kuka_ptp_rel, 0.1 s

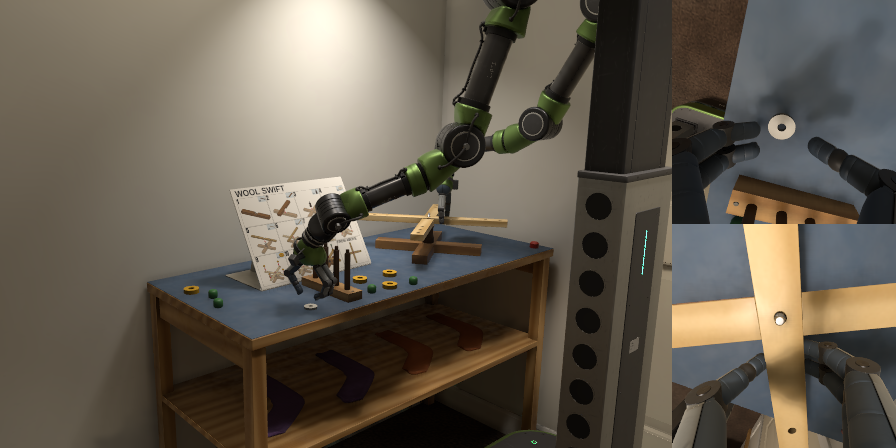R joints -5 22 57 34 -98 60, 551 -118 918, 3 -1 -100, 56 -83 2, 33, tips 0 -25 144, 12 26 147, -12 26 146. L joints 54 10 58 38 -41 118, 388 572 830, 0 0 -100, 96 27 0, 46, tips 0 32 129, 12 -31 131, -12 -31 131. Torso joints 838. Base. Camera -816 1487 1351, 75 -62 -21, -64 -77 0

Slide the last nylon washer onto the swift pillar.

R: PTP_REL {A1 0.00, A2 0.08, A3 -0.36, A4 -0.02, A5 0.24, A6 -0.16}
R: GRIP(18.5)
L: GRIP(45.2)
